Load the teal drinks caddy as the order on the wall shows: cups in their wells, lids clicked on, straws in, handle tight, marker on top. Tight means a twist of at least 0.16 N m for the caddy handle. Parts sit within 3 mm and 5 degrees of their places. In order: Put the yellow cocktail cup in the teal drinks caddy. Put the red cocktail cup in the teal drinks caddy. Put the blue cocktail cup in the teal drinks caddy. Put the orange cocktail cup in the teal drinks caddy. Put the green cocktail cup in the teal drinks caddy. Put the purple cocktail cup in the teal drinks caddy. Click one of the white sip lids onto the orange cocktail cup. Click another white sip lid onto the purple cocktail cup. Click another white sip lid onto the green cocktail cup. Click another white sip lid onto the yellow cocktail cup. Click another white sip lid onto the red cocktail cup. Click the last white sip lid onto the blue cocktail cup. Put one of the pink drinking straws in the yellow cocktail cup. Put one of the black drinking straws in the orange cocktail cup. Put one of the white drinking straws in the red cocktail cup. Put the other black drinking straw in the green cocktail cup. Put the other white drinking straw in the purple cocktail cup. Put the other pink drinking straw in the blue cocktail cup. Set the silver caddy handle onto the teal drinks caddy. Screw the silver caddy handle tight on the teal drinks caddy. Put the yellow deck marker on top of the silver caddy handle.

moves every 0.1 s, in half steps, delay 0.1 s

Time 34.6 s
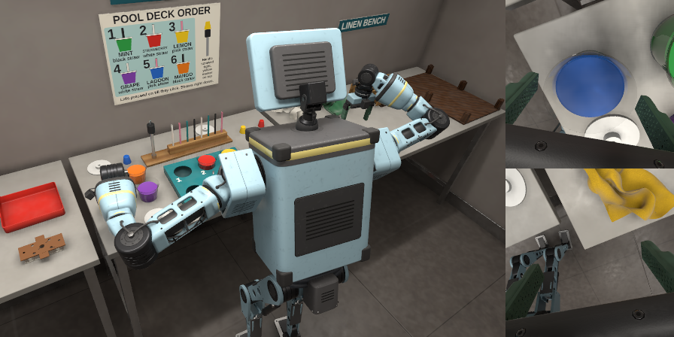C539 R626706589500600500592500538110e687679551 L403756474500600500499500600110e438701405

hold
hold
hold
hold
hold
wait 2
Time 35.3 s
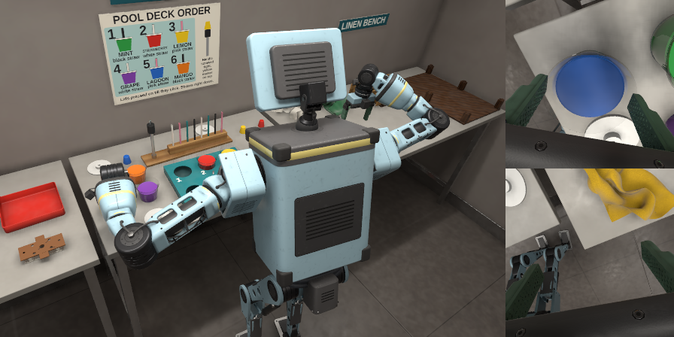C539 R626706589500600500592500538110e687679551 L403756474500600500499500600091e438701405

L500498500
L500490500
L502480503
L514466512
L531454524
L552454539e487496513
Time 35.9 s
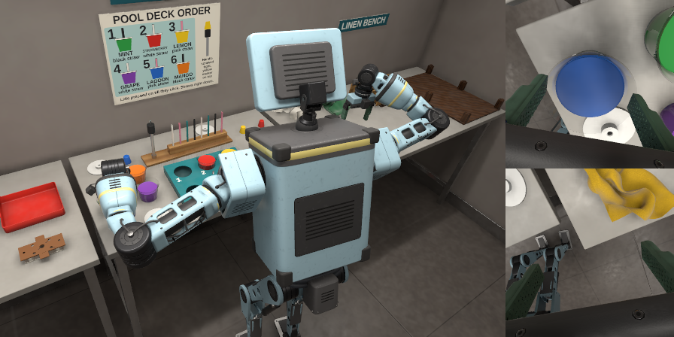C539 R626706589500600500592500538110e687679551 L405750476500600500499500600091e438700406

L571462551e480496521
L580470559e472488531
L584478561502502499500e468484540
L584486561e465480550
L585488563e460472557
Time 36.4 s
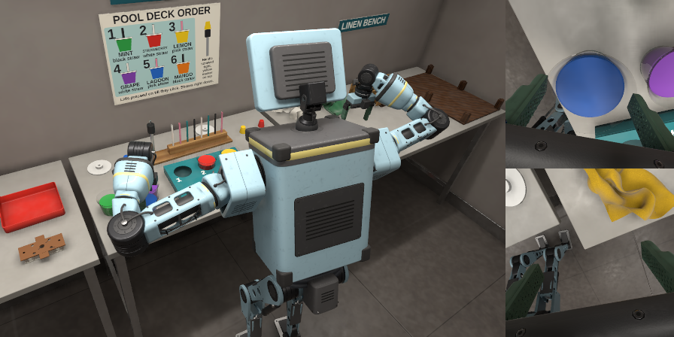C539 R626706589500600500592500538110e687679551 L425742490499600500499500600091e432697413

L585492563e457468573
L586494565501502497500
L586494565
L587494562
L587494562
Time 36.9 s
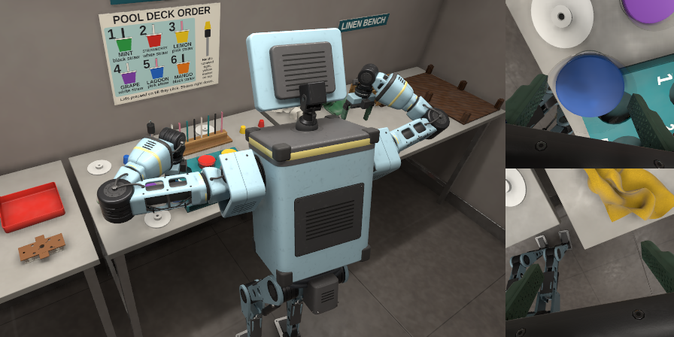C539 R626706589500600500592500538110e687679551 L448740507500600500500500600091e420688433

L586494565501502497500
L586496565e493450631
L586498565e504454631
L585500563500502500500e518458634
L581504561e527468626
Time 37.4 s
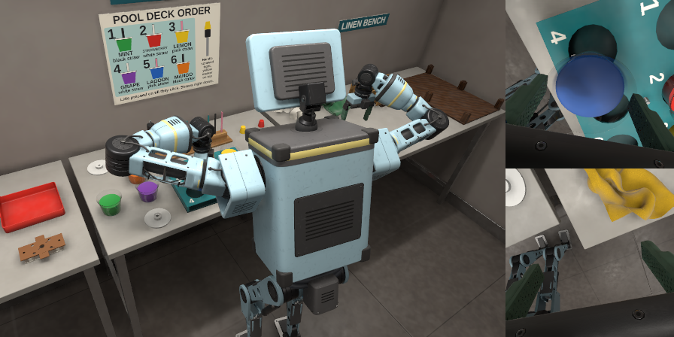C539 R626706589500600500592500538110e687680551 L471739524500600500501500600091e416675467

L570510554e532480607
L556514543
L535516528
L517516513
L506508506
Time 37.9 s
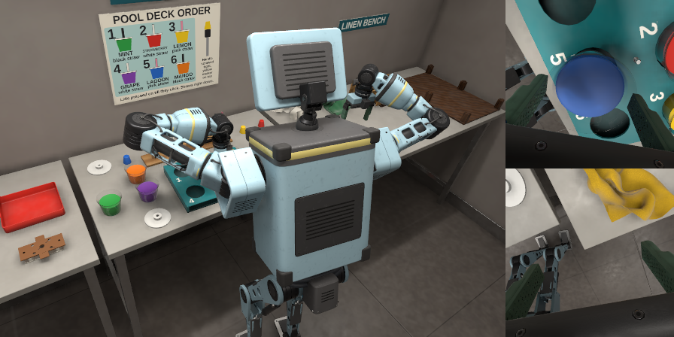C539 R626706589500600500592500538110e687679551 L486742535499600499502501600091e424670493

hold
hold
hold
L502508503
L503520505
L502536503
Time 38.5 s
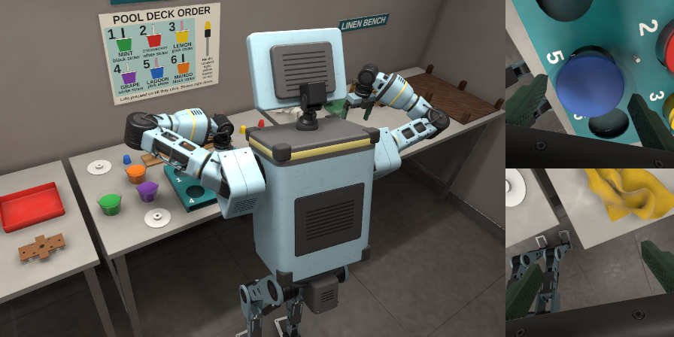C539 R626706589500600500592500538110e687679551 L486744536500600500502500600091e424671495

L501546502500502500500
L500540500
L500526500
L501512497
hold
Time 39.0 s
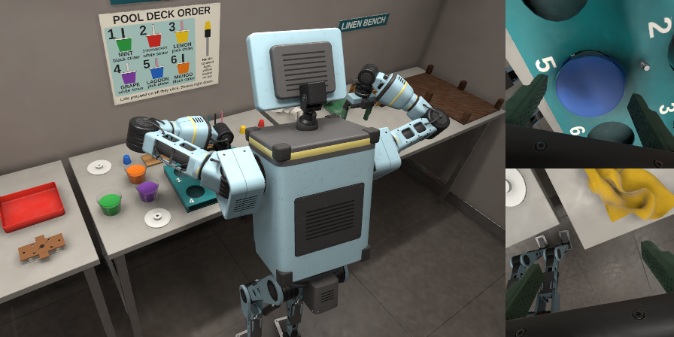C539 R626706589500600500592500538110e687679551 L486753537500600500503500600091e424676497

hold
L499504498500500500513
hold
hold
hold
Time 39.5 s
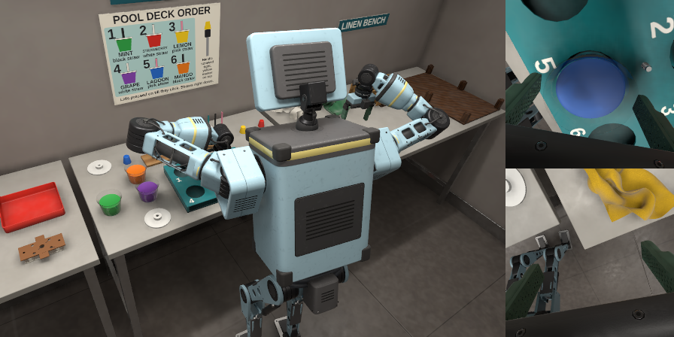C539 R626706589500600500592500538110e687679551 L486754537500600500503500600104e424677497

L500498500
L500486500
L497470502e497478490
L474456504e489472470
L449450505e480478447
L423458507e477488432
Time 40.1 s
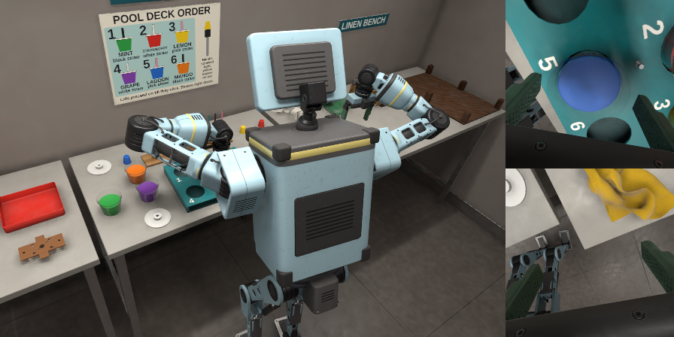C539 R626706589500600500592500538110e687679551 L484748537500600500503500600104e423673494

L403470510
L394482510
L393492509498498501506
L394494510
L392498511501500502500
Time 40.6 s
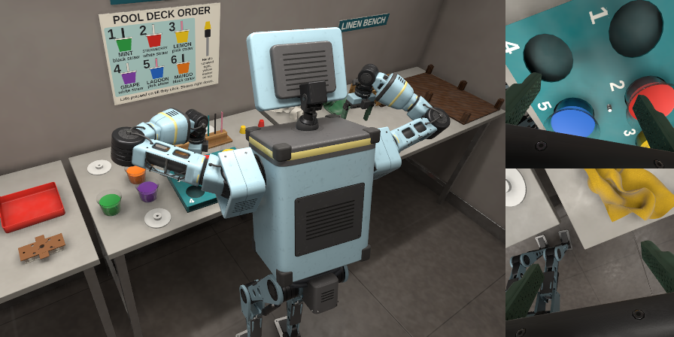C539 R626706589500600500592500538110e687678551 L459741539501600500502500600106e418674475

L391502510
L391502510
L393504509e498504485
L393504509e499498491
L392506511
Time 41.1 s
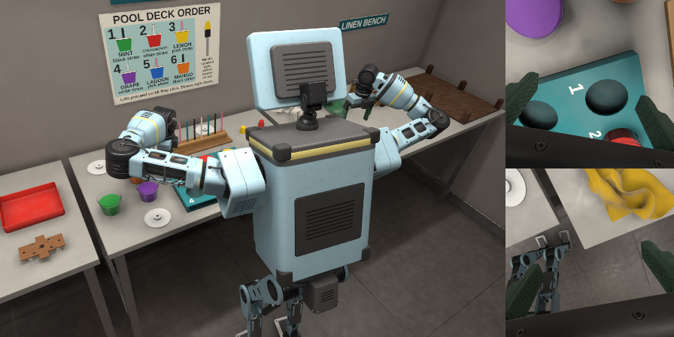C539 R626706589500600500592500538110e687679551 L430741541501600500502500600110e416677466

L395508512
L400518509499500503500
L409520508
L439522507
L468522505
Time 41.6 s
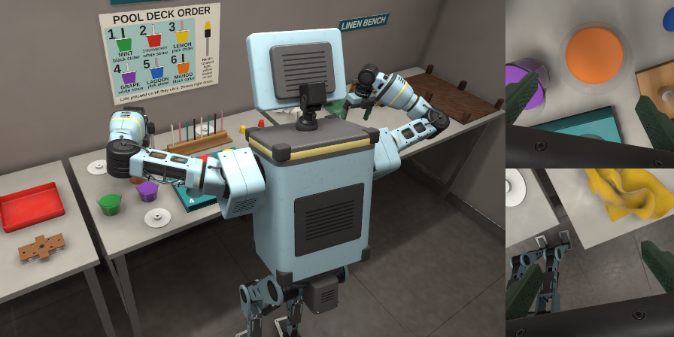C539 R626706589500600500592500538110e687679551 L402744544501600500502500600110e416678469

L488514503
hold
hold
hold
L504516500
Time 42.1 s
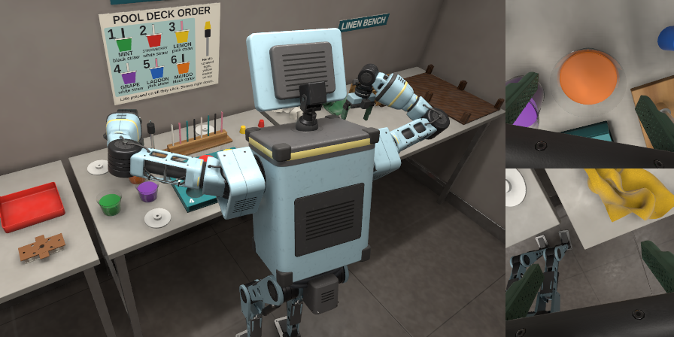C539 R626706589500600500592500538110e687679551 L398747544500600500502500600110e416680470

L506532499
L505538497
L502534499
L500522500
hold
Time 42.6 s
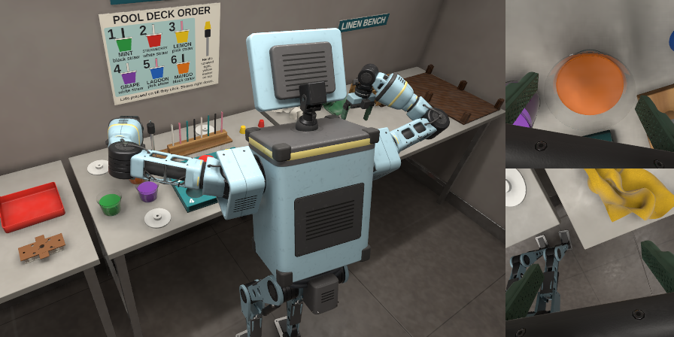C539 R626706589500600500592500538110e687679551 L399755544500600500502500600110e416682471

hold
L500498500500500500470
hold
hold
hold
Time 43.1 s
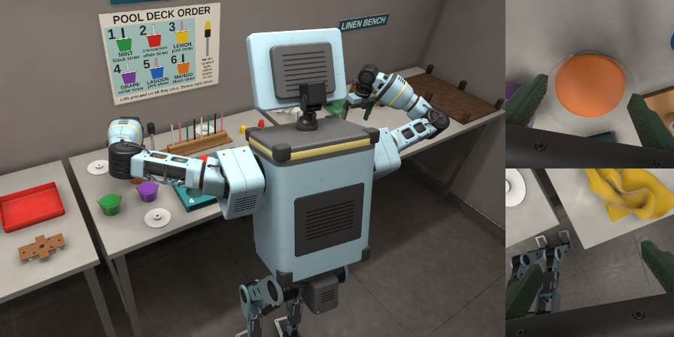C539 R626706589500600500592500538110e687679551 L399755544500600500502500600090e416682471

L500498500
L501490502
L505478501
L520460502e500480493
L539448502
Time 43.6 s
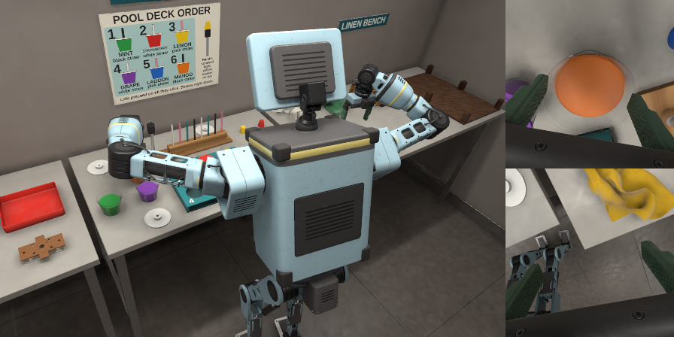C539 R626706589500600500592500538110e687679551 L399752544500600500502500600090e416682471

L566444505
L587450505
L601460504
L605466504
L608472505e504480514
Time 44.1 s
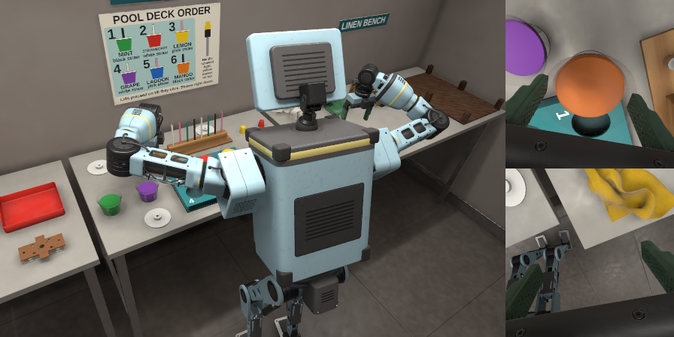C539 R626706589500600500592500538110e687679551 L421739545499600500502500600090e416677468

L609474506501500497500e507478526
L610476508e508476533
L609480506
L611480505
L608478505
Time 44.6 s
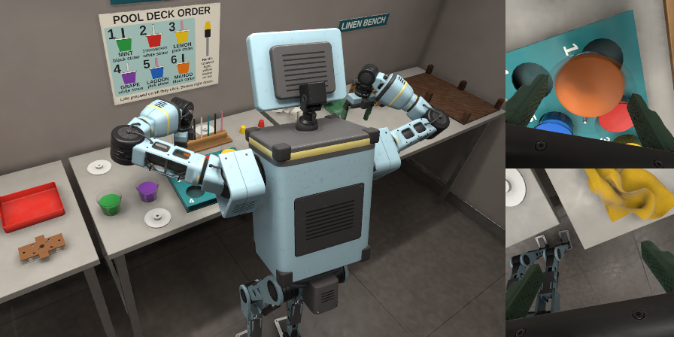C539 R626706589500600500592500538110e687679551 L450733547500600500502500600090e418671476

L608478505e521474558
L609480506e527470563
L609484506e536466572
L611488505499502498500
L608496505
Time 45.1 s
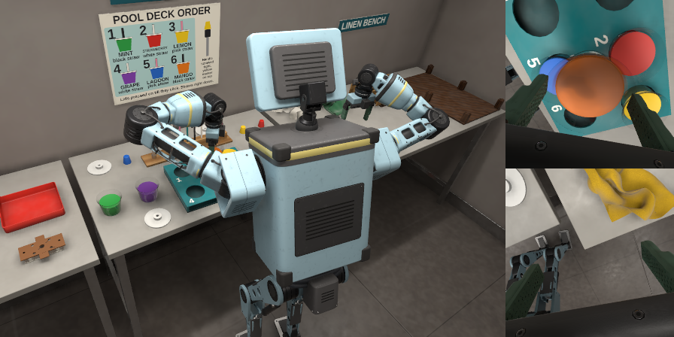C539 R626706589500600500592500538110e687679551 L480728548499600500502500600090e425664493

L608504505
L604522505e557492578
L591538503e554500570
L565552503e543514556
L539558502e527528540
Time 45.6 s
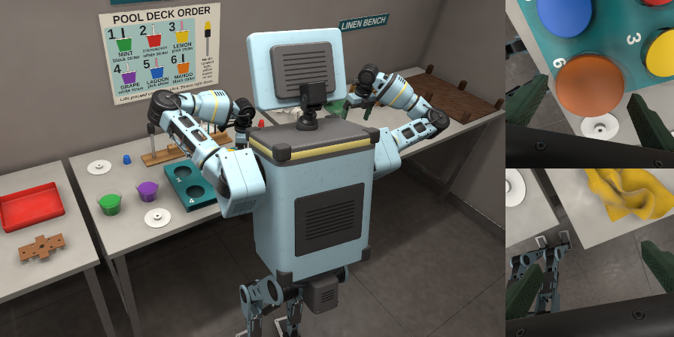C539 R626706589500600500592500538110e687679551 L507734550499600500503500600090e439661514

L517548501e514526524
L504530500e503516510
L500514500e502506503
hold
hold
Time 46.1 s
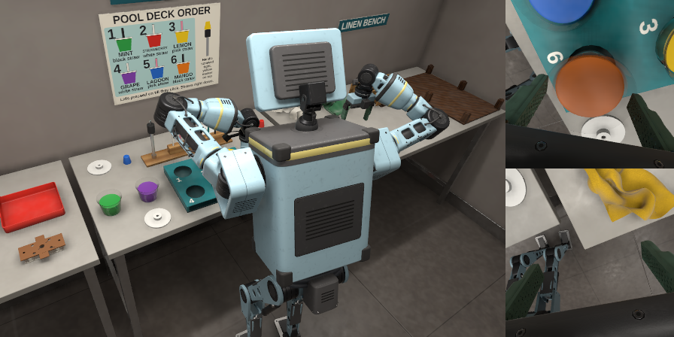C539 R626706589500600500592500538110e687679551 L510743550500600500503500600090e443666520

L500498500
L500500500
L501508502
L501520502
L501536502
L500546500
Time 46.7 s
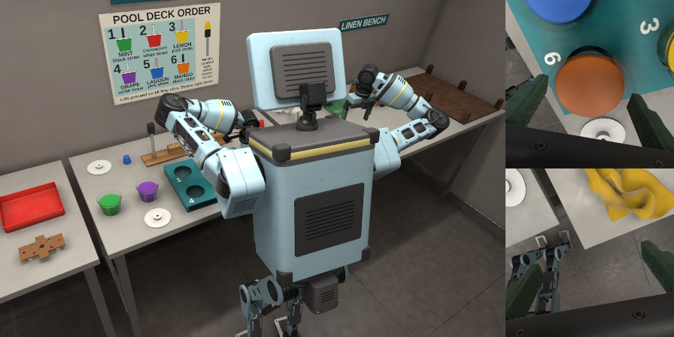C539 R626706589500600500592500538110e687679551 L510746550500600500503500600090e444667521

L500538500
L500524500
L500512500
hold
hold
